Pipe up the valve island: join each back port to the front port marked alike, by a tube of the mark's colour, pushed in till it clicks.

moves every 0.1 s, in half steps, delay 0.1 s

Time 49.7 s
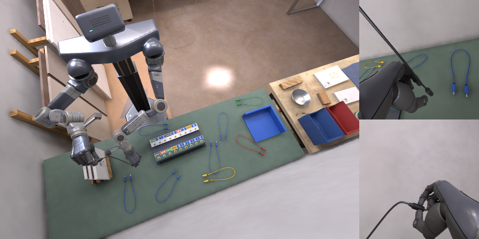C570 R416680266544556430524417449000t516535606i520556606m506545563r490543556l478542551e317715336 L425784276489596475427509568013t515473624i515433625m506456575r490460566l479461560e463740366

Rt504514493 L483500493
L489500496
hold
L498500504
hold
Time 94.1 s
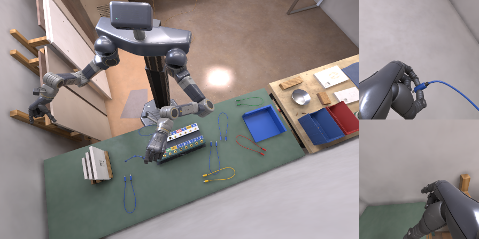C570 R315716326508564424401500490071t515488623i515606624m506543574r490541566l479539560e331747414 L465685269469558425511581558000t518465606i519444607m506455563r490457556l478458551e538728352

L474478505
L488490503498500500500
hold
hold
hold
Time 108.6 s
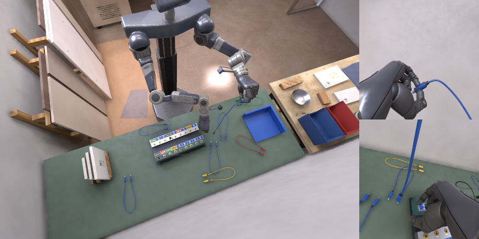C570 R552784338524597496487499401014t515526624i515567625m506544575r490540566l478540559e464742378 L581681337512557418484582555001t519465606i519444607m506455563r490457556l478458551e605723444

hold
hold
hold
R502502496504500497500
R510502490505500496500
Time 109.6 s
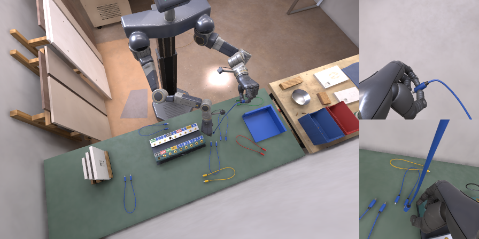C570 R559785332530595503487507401014t515526624i515567625m506544575r490540566l478540559e469740379 L581681337512557418484582555001t519465606i519444607m506455563r490457556l478458551e605723444

R516498500
R512498499
R509498500
hold
hold
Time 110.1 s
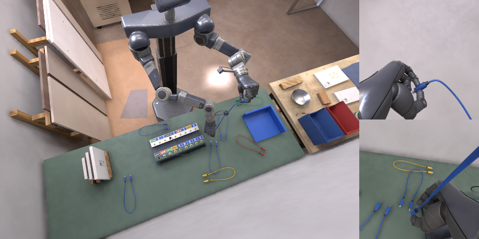C570 R564785331530595503487507401014t515526624i515567625m506544575r490540566l478540559e474738381 L581681337512557418484582555001t519465606i519444607m506455563r490457556l478458551e605723444

hold
hold
hold
R498496504
hold
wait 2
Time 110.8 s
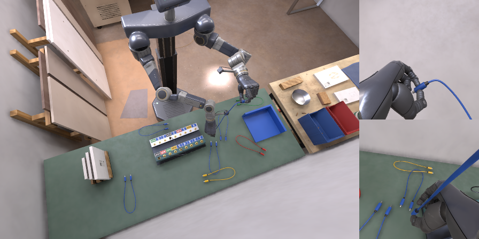C570 R564784332531595503487507401014t515526624i515567625m506544575r490540566l478540559e475737381 L581681337512557418484582555001t519465606i519444607m506455563r490457556l478458551e605723444

R493500501t500505500i500496500
R492500502
hold
Rt500504500i501496500
Rt500503500
Rt500503500i501496500
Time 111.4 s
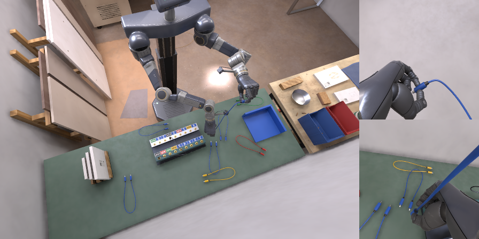C570 R563784332531595503487507401007t515531624i515563625m506544575r490540566l478540559e474738381 L581681337512557418484582555001t519465606i519444607m506455563r490457556l478458551e605723444

Rt500504500i500496500
Ri500496500
Rt500504500i500496500
Rt500502499i500497499m500500499r500500499
Rt500507498i501493498m500500497r500500498l501500498
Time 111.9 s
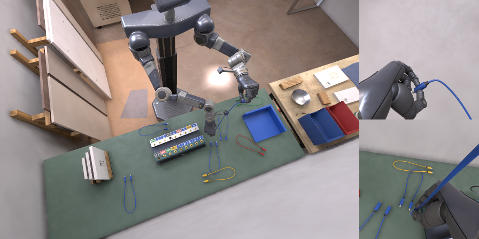C570 R564784332531595503487507401000t515536624i516557625m506544575r490540566l478540559e474738381 L581681337512557418484582555001t519465606i519444607m506455563r490457556l478458551e605723444

Rt501510496i502490496r500500497
Rt500508498i501493498m500500497r500500497l501500497
Rt501508498m500500497r500500497
R495498502i501493498m500500497r500500497l500500498 L495498502
R493488501t501508497i501492497m500500497r500500497l500500498 L488494498
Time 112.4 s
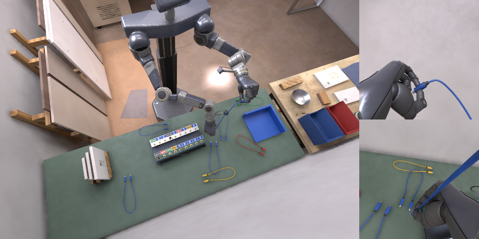C570 R564784332531595503487507401000t515538624i516556625m507544571r490540563l479540556e474738381 L581681337512557418484582555001t519465606i519444607m506455563r490457556l478458551e605723444

R489474499500498500500t501509497i502491497m500500497r500500497l500500498 L476488490
R478454490497498501500m500500497l500501498 L456488476
R462442482495496502500m500500497r500501497l500501498e477480479 L435492465
R443450472495494502500t501510497i501491497m500500497l500501498e458484473 L417504456
R427470463495494504500 L408522451
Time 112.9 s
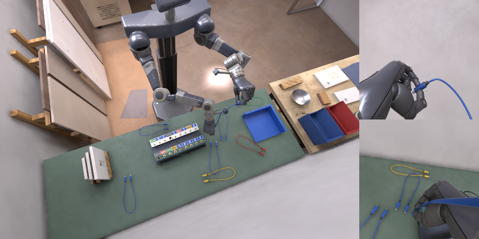C570 R559775329530595502489505401000t515538624i517555625m507544566r490540559l478540553e470735377 L573679332512557418484582555001t519465606i519444607m506455563r490457556l478458551e601720436

R424504460495494504500m500501497r500501498l500501498 L414544454e460520456
R429538462494494503500 L426562460e464532470
R446562474495496502500 L444568470e469542481
R465568486496496503500i501490497r499502499 L460566481e477546492
R480552494 L478552490e489538503
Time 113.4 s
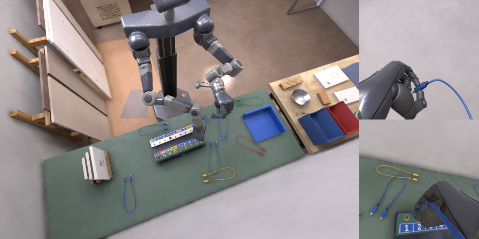C570 R541779319527596498494500400000t515538624i516556625m507545563r490542556l478542551e454740374 L552692320512557418484582555001t519465606i519444607m506455563r490457556l478458551e589726424

R492532498497498501500 L488534496
R496516500 L493516501
hold
hold
hold
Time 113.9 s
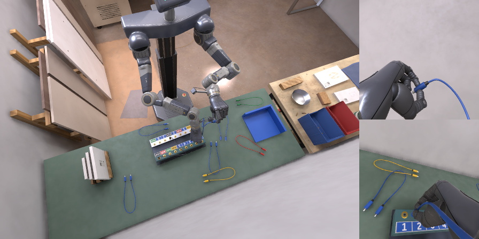C570 R539788318526597497496498400000t515538624i516555626m507545562r490543556l478542551e452744376 L549700319512557418484582555001t519465606i519444607m506455563r490457556l478458551e587732424

Rt501509498i501491497 Lt501485492i503515490
Ri501492497
L499498502
R497498501t501507498i501493498m500500501r500500501
Rt501506498i501494498m500499502r500499502l501500501 L499498502
